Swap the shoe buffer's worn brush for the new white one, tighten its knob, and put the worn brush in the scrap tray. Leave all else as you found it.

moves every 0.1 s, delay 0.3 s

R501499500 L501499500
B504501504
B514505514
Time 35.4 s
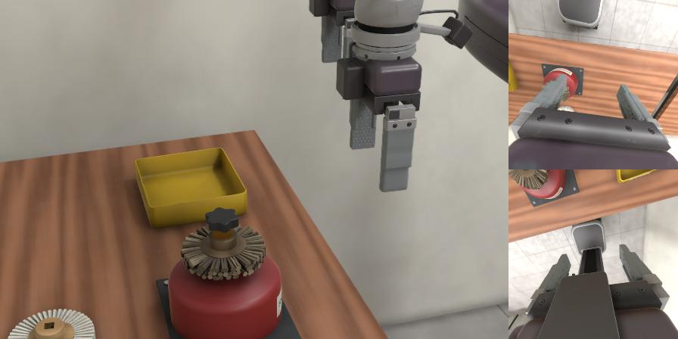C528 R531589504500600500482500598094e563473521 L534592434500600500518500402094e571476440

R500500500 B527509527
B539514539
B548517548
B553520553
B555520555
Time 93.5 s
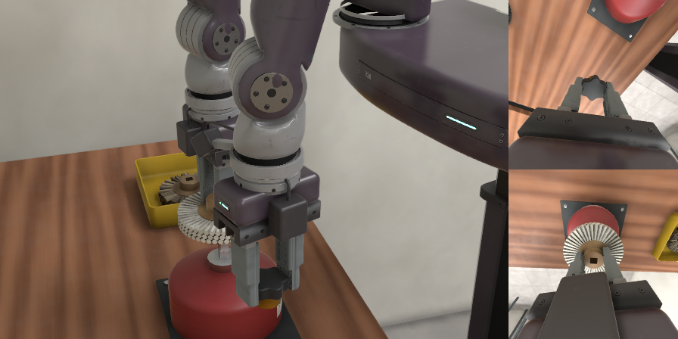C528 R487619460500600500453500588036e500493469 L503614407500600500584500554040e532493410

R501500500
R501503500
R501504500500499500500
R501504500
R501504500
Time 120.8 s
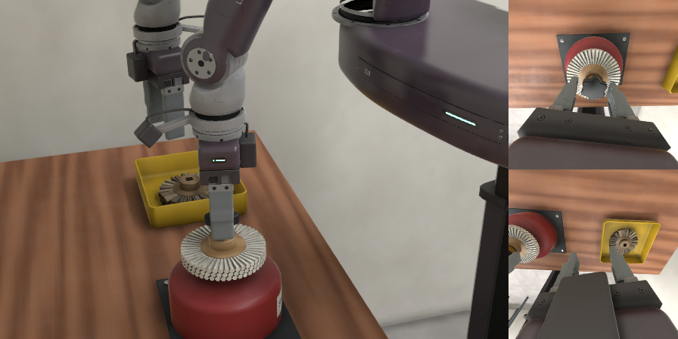C528 R465613511500600500452500588058e493492506 L489626460500600500496500600055e525511444

L501499499500447500500
L501499499500447500500
L501499500500447500500
L501499500500447500500
L501499500500447500500
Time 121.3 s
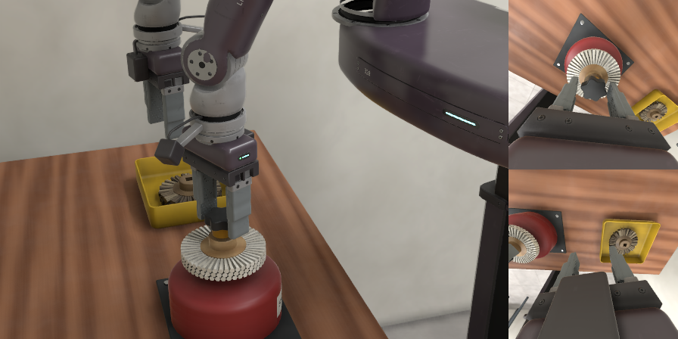C528 R465613511500600500452500588058e493492507 L489626460500600501427500569055e525511444

L502499500500447500500
L502499500500447499500
L501499499500447499500
L501499499500448500500
L501499500500448500500
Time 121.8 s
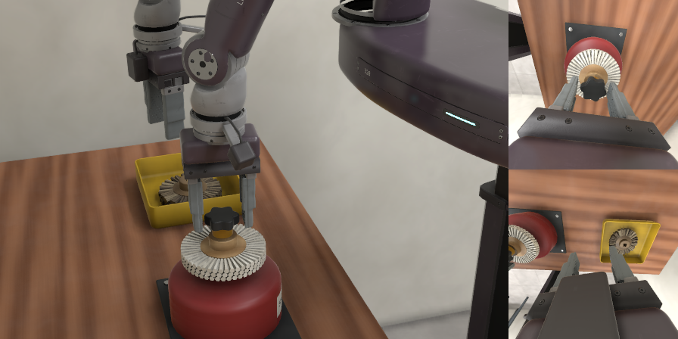C528 R465613511500600500452500588058e493492507 L489626460500600500401500485055e525511444

L502499500500447500500
L502499500500447500500
L501499499500447500500
L501499499501447500500
L501499500501446500500
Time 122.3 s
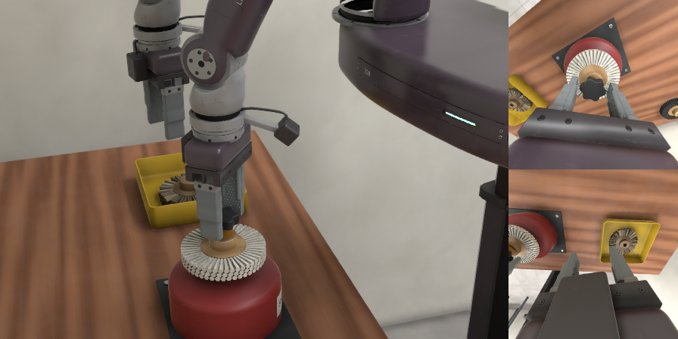C528 R465613511500600500452500588058e493492507 L489626460500600500469500405055e525511444

L501499500500446500500
L501499500500448500500
L502499500500447500500
L502499499500447500500
L501499499500447500500
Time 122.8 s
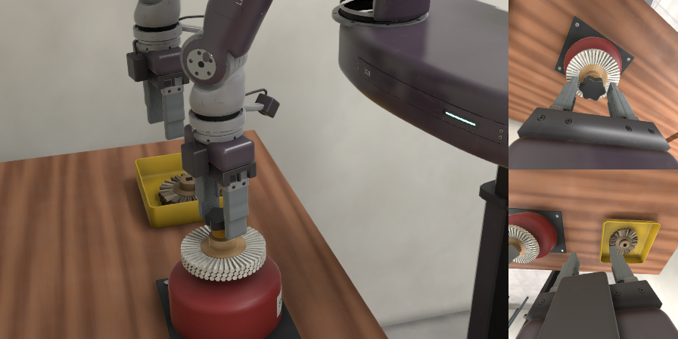C528 R465613511500600500452500588058e493492507 L489626460500600500564500423055e525511444

L501499500500447500500
L501500500500446500500
L501500500500447500500
L502499499500463500500
L502499499500484500500
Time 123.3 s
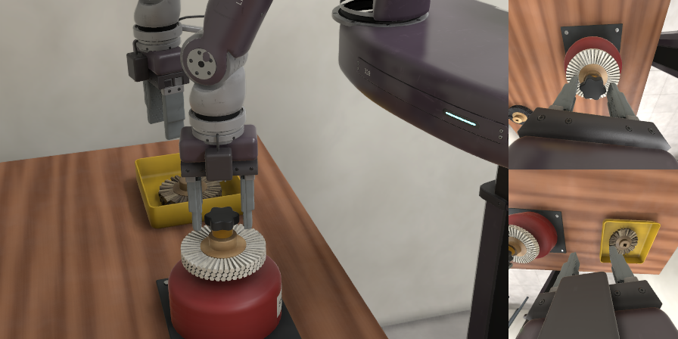C528 R465613511500600500452500588058e493492507 L489626460500600500599500513055e525511444

L501499500
L501499500
L501499500500501501460
L501499500500500501460
L502499500500500500490
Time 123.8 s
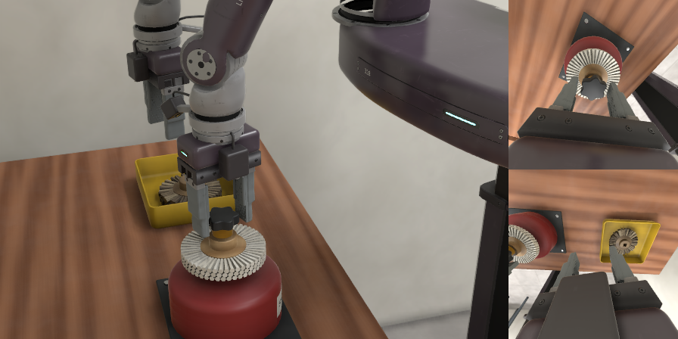C528 R465613511500600500452500588058e493492507 L489626460501600500584499554055e525511444

L502499500500500500490
L502499499500501500490
L502499499500516500500
L502499499500538500500
L502499500500550500500
L502499500500552500500
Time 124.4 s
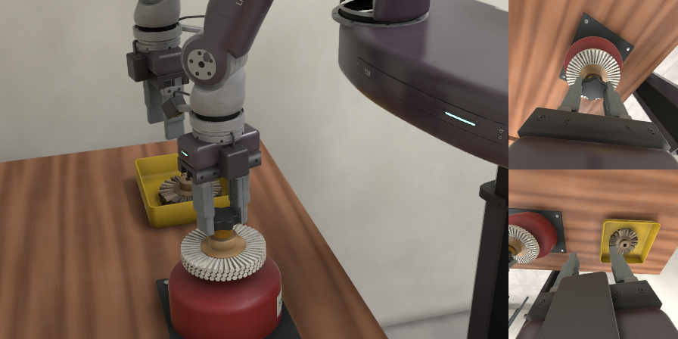C528 R465613511500600500452500588058e493492507 L489626460500600500584500554040e525511444

L502499500500552500500
L502499500500553501500
L502499500500554501500
L503499500500553501500
L503499499500553501500
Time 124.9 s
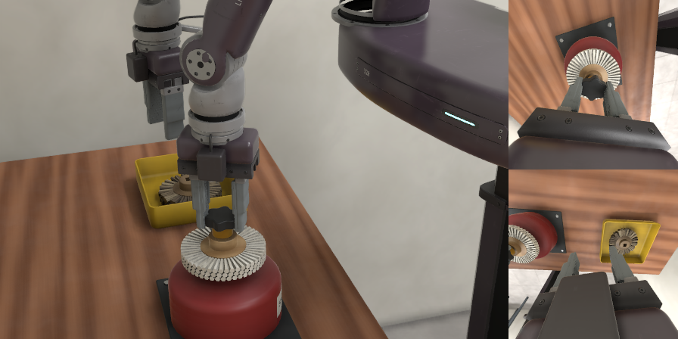C528 R465613510500600500452500588058e493492507 L489626460500600500598500480040e525511444

L503499499500554501500
L503499499500553501500
L503499499500553501500
L503499499500553501500
L503499499501553501500
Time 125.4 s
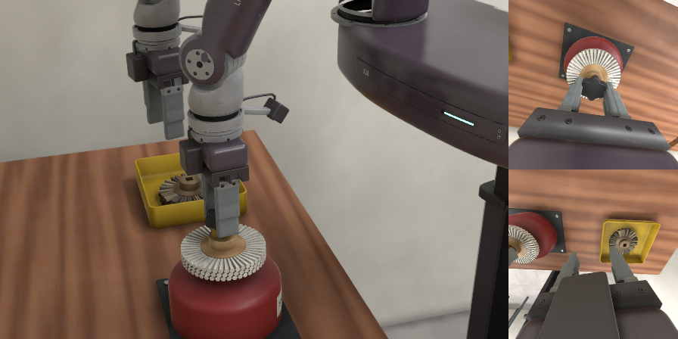C528 R465613511500600500452500588058e493492507 L488626460500600500526500403040e525511444

L503499498501554501500
L503499498501553501500
L503499498501553501500
L503499498501553500500
L503499498501553500500
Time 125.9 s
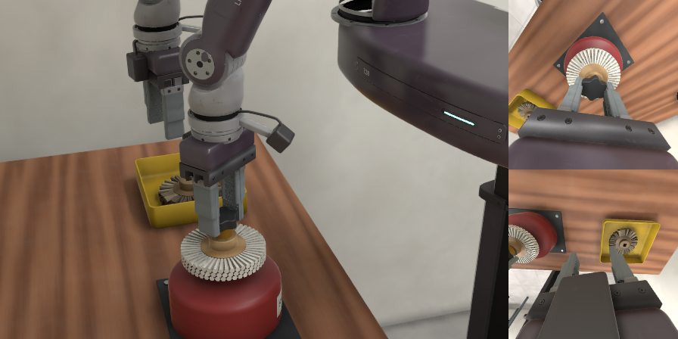C528 R465613511500600500452500588058e493492506 L488626460500600500440500420040e525512444

L502499498501553500500
L502499498501553500500
L502499498501554500500
L502499498501553500500
L502499498501552500500
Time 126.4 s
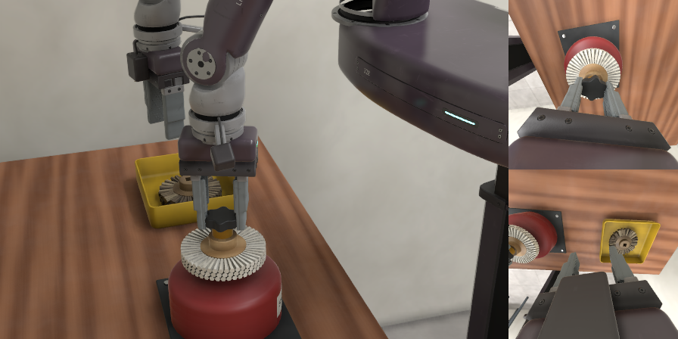C528 R465613511500600500452500588058e493492506 L489626460500600500402500518040e525512444

L502499498501553500500
L501499498500553500500
L501499498500537500500
L501499498501515500500
L501499499500503500500
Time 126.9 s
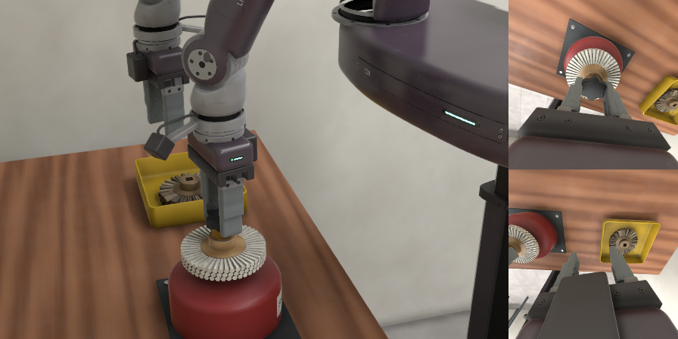C528 R465613511500600500452500588058e493492506 L489626460500600500454500589040e526512444

hold
hold
L501499500500500500500
hold
hold
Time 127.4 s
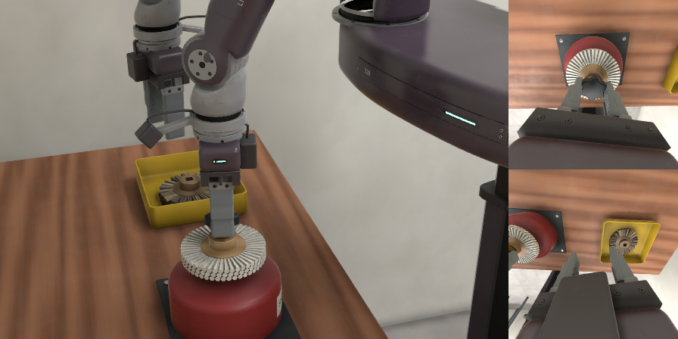C528 R465613511500600500452500588058e493492506 L489626460500600500496500600040e526512444

hold
hold
L501499499500500500515
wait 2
L502499500
L502499500500487500500
